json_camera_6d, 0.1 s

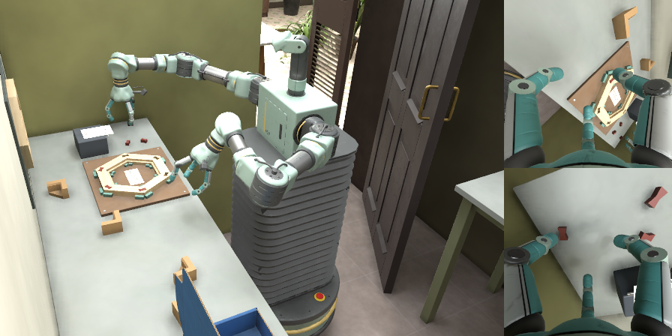R -545 -215 2013, -5 85 53, -33 48 -81, 91, tips 0 -58 147, 45 25 147, -45 25 147. L -219 42 1547, -62 72 33, -68 -28 -68, 83, tips 0 49 146, 43 -25 146, -43 -25 147. Base. Camera 1013, 5 -84 -55
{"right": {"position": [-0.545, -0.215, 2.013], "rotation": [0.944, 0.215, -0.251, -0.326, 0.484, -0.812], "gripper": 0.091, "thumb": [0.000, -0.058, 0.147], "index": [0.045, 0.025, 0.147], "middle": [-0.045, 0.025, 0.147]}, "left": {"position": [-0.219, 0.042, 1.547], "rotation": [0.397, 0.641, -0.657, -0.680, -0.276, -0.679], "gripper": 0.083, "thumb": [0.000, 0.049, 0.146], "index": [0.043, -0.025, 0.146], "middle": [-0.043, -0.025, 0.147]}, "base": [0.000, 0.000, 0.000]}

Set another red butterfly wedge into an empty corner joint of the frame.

{"right": {"position": [-0.543, -0.216, 2.021], "rotation": [0.896, 0.283, -0.342, -0.442, 0.503, -0.743], "gripper": 0.073, "thumb": [0.000, -0.050, 0.147], "index": [0.034, 0.019, 0.141], "middle": [-0.035, 0.020, 0.142]}, "left": {"position": [-0.219, 0.042, 1.547], "rotation": [0.396, 0.641, -0.657, -0.679, -0.277, -0.680], "gripper": 0.082, "thumb": [0.000, 0.050, 0.146], "index": [0.043, -0.025, 0.147], "middle": [-0.043, -0.025, 0.147]}, "base": [0.000, 0.000, 0.000]}
